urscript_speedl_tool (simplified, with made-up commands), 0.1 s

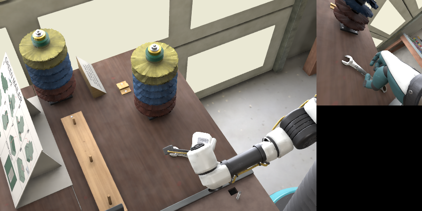R 127 1204 682, 0 100 8, 18 -8 98, 16, tips 17 25 106, 17 69 108, 6 43 74, -10 40 66, -21 39 59. Base. Camera 1242, 0 81 59, 100 0 0

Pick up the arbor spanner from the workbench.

speedl(in_tool([-0.016, -0.003, 0.070, 0.02, -0.06, 0.35]), a=5)
rq_move(211)
set_thumb([0.000, 0.000, 0.000])
set_index([0.000, 0.000, 0.000])
set_middle([0.000, 0.000, 0.000])
set_ring([0.000, 0.000, 0.000])
set_little([0.000, 0.000, 0.000])
set_base([0.000, 0.000, 0.00])
